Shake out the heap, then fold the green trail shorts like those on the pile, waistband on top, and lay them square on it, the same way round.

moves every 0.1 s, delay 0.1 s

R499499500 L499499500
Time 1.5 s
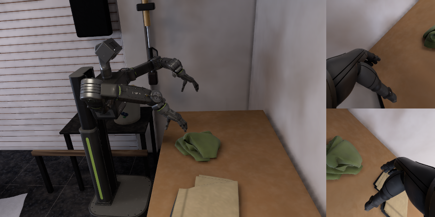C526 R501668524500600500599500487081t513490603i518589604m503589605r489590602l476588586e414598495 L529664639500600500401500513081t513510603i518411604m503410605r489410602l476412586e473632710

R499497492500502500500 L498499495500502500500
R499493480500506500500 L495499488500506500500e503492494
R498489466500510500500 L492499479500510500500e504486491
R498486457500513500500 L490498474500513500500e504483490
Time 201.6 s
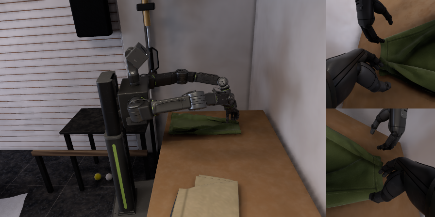C526 R590706603492599490567513573052t512507605i518572605m503572605r489572602l476574591e529638538 L594705636494599510452488587041t512487605i518434606m503433605r489433602l477431592e517651676

R518501494501522499500i500501500l501500500e501507512 L516501485499479499500
R516501494500522499500e501506514 L515501485499479499500t500503500i500497500m500497500r500497500l500498500
R516501495500521499500e500508514 L514501486499480499500
R515501495500519498500 L513500486499481498500t500503500i500497500m500497500r500497500l500498500
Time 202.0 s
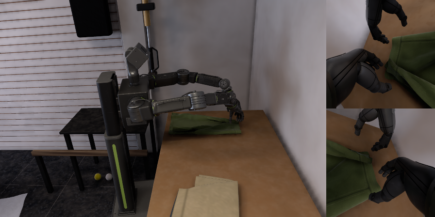C526 R596706602490599494584512553053t512507605i518572605m503572605r489573602l477574591e529640542 L600706631493599508432489572047t512490605i518431606m503430605r489430602l477428592e519650671

R514501496500518498500t500499500m500501500r500501500l500499501 L512500487499483499500t500503500l500498500
R513501495500516499500 L511500488500484499500i500498500m500498500r500498500l500498500
R511500496500514499500l500501500e501513514 L509501490500486499500
R507499497500510499500 L505500493500491499500
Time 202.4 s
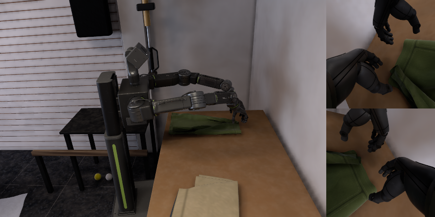C526 R602707601490599496594511533054t512506605i518573605m503573605r489573602l477574592e529641546 L605707627492600505418491556053t512494605i518428606m503428605r489427602l477425592e521650665

hold
hold
hold
hold
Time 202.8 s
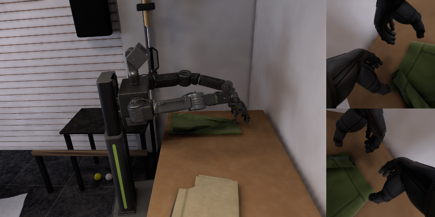C526 R604707600490599497596510525054t512506605i518573605m503573605r489574602l477574592e529644548 L607707625492600504413491549054t512494605i518427606m503427605r489427602l477426592e522650662

hold
R498499499
R497499499 L497499500
hold
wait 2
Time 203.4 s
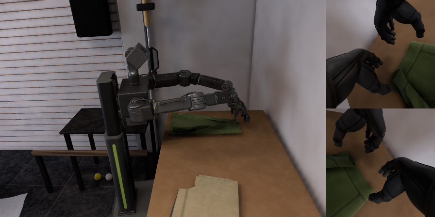C526 R604707600490599497596510525054t512506605i518573605m503573605r489574602l477574592e529643548 L607707625492600504413491549054t512494605i518427606m503427605r489427602l477426592e522649663

hold
R498508500 L498508499501500501500
R498517501500500501500 L497516499
R499524501 L497523498501500502500
R499525501500500501500 L497525498501499502500
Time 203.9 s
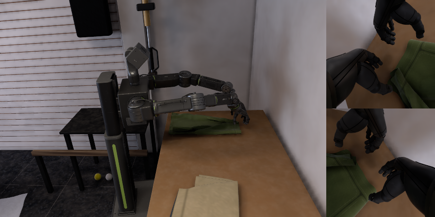C526 R604710600489599497596511525054t512506605i518573605m503573605r489574602l477574592e529645548 L606710625491599505413490549054t512494605i518427606m503427605r489427602l477426592e522651662

R499525501 L497525498502499502500
R498523501 L496524498502500502500
R498516500500500500500 L496516499
hold
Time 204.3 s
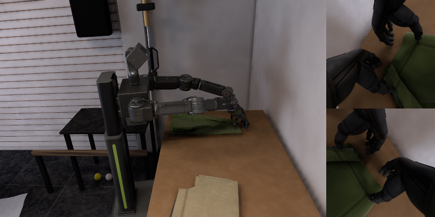C526 R604719601489599497596512525054t512506605i518573605m503573605r489574602l477574592e529651551 L606719625488599506414487549054t512494605i518427606m503427605r489427602l477426592e522656658

hold
R498499500
L498499500
hold
hold
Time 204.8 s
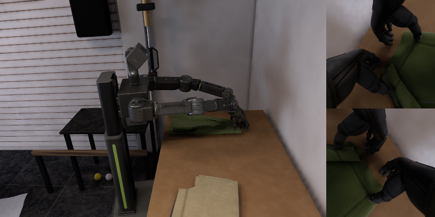C526 R604720601489599497596512525054t512506605i518573605m503573605r489574602l477574592e529653552 L606720625488599507414486549054t512494605i518427606m503427605r489427602l477426592e522657657

hold
R498500500 L497500500
R498501499
R498503499 L497501500
R498503499 L498501500
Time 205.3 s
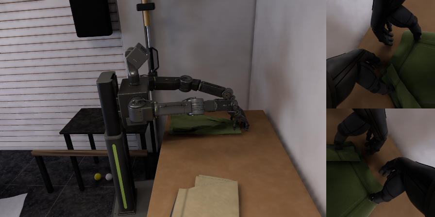C526 R604721601489599497596512525054t512506605i518573605m503573605r489574602l477574592e529653552 L606721625488599507414486549054t512494605i518427606m503427605r489427602l477426592e522658657

R497503500 L498502500
R497502500 L497502500
R497502499
R498502499
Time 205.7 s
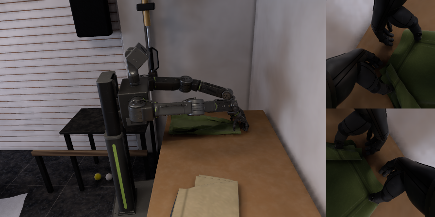C526 R604722601489599497596512525054t512506605i518573605m503573605r489574602l477574592e529654552 L606722625488599507414486549054t512494605i518427606m503427605r489427602l477426592e522658657

L498499500
hold
hold
hold
R498496500500500499500
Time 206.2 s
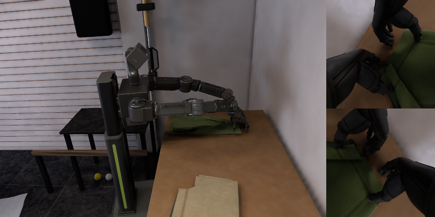C526 R604723601489599497596512525054t512506605i518573605m503573605r489574602l477574592e529654552 L606722625488599507414486549054t512494605i518427606m503427605r489427602l477426592e522658657

R498494501500500498500 L497499501499500498500
R498492502501500497500 L497499501498500497500
R498494503501500496500 L497499501498500497500
R499496504501500496500 L497500500498500497500
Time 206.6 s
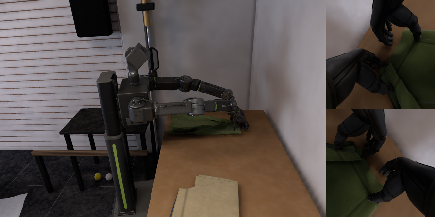C526 R604721601491600498596510525054t512506605i518573605m503573605r489574602l477574592e529653551 L606722625490599506413489549054t512494605i518427606m503427605r489427602l477426592e522658659

R499499505501500496500
R499503506 L498501500499500498500
R499505507 L498501500
R499505505 Lt501501500
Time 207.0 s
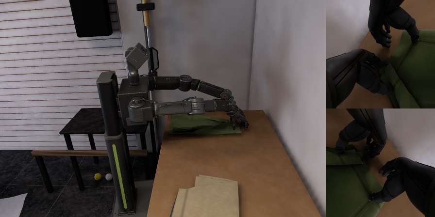C526 R604721603495600499597506525054t512506605i518573605m503573605r489574602l477574592e529652551 L606722625493600504413492549054t512494605i518427606m503427605r489427602l477426592e521658661

hold
hold
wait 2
L498500500
R498500499
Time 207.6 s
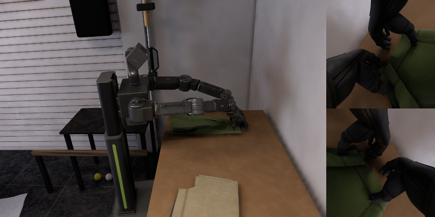C526 R604722605495600499597505525054t512506605i518573605m503573605r489574602l477574592e528654553 L606722625493600504413492549055t513495605i518427606m503427605r489427602l477426592e521658662

R498501499 Lt500500499
R498502499
R498502499 L498500500
hold
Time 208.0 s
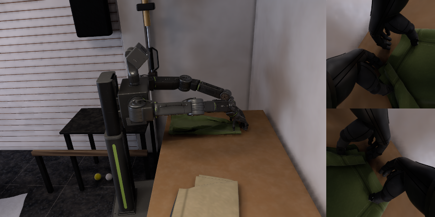C526 R604723605495600499597505525054t512506605i518573605m503573605r489574602l477574592e528654553 L606723625493600504413492549055t513494604i518427606m503427605r489427602l477426592e521658662

R498501499t501500500
R498501499 L498500499t500500501
R498502499
hold
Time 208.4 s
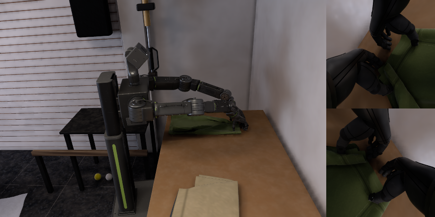C526 R604724604495600499597505525054t512506605i518573605m503573605r489574602l477574592e528655553 L606723625493600504413492549055t513495604i518427606m503427605r489427602l477426592e521659661

R498502497
R497501495 L498500500
R497501493t500499500
R497501492
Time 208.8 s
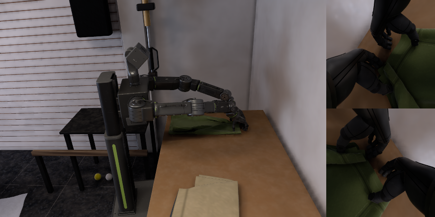C526 R604724604495600499597506525054t514506605i518573605m503573605r489574602l477574592e528655552 L606723625493600504413492549055t513494605i518427606m503427605r489427602l477426592e521659661

R497501492
R497500492 L498500499
R497500492
R497501492t497498499 L498501500
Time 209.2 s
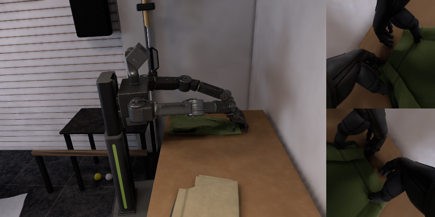C526 R604724601494600499597506525054t514506605i518573605m503573605r489574602l477574592e529654550 L606723625493600504413492549055t513494605i518427606m503427605r489427602l477426592e521659661

R497501492 L498500500
R497501492t497499500
R498500491t497499500
R497500492t496500500 L498500499
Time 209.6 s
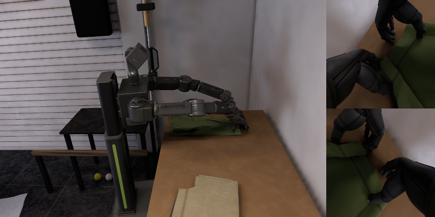C526 R603724599495600499597506525056t514505604i518573605m503573605r489574602l477574592e529653547 L605724625493600504413492549055t513494605i518427606m503427605r489427602l477426592e521659661

R498500492t496500500m501500500 L498501500
R497501492
R497501492t497501500 L498501500
R497500492
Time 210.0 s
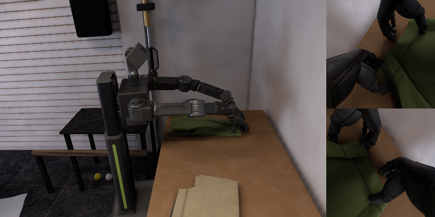C526 R603724597495600499597506525056t513504604i518573605m504573605r489574602l477574592e529652545 L605724625493600504413492549055t513494605i518427605m503427605r489427602l477426592e521659661

Rm499500500
R499501496
Rt497501500
Rt497502501
hold
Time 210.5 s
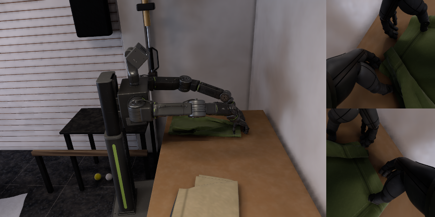C526 R603724595495600499597506525056t512504604i518573605m503573605r489574602l477574592e529652543 L605724625493600504413492549055t513495605i518427605m503427605r489427602l477426592e521659661

hold
R499501499500500499500 L499494499500500499500
R499500499500500498500t498502500 L499488499499500498500
R499500499500500497500e500504497 L499483497498500497500
R498500499500500497500t498502499e499505495 L499483493498500496500
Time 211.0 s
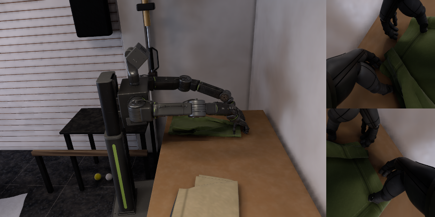C526 R603724595495600499597505525055t512505605i518573605m503573605r489574602l477574592e529652543 L605723625494600503413493549055t513495605i518427605m503427605r489427602l477426592e521659662

R498500499500500497500e500506496 L499486484497500496500
R498500499501500497500t498503499 L499490477498500496500
R499500499501500496500 L499496478498500497500
R499499499 L498502484
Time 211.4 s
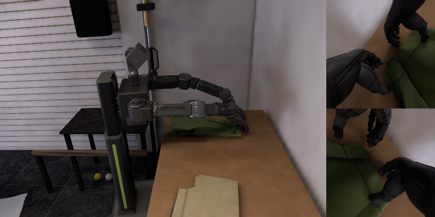C526 R603724595498600499597502525055t512505604i518573605m503573605r489574602l477574592e529652541 L606718621499600501413499549055t513495605i518427606m503427605r489427602l477426592e521656664

R499499499501500497500 L498511491499500499500
L498517496
L498514498
R499500499
